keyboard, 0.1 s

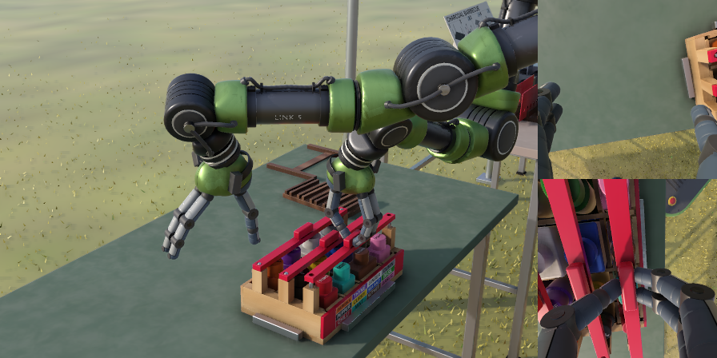R 148 608 1183, 7 100 -6, 79 -10 -60, 8, tips 0 -12 145, 12 13 146, -12 13 146. L -91 534 1022, -17 99 -1, 84 15 52, 126, tips 0 75 145, 12 -74 147, -12 -74 147. Base. Camera 1529, 0 39 92, 100 1 0

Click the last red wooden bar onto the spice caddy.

R> f2 x8
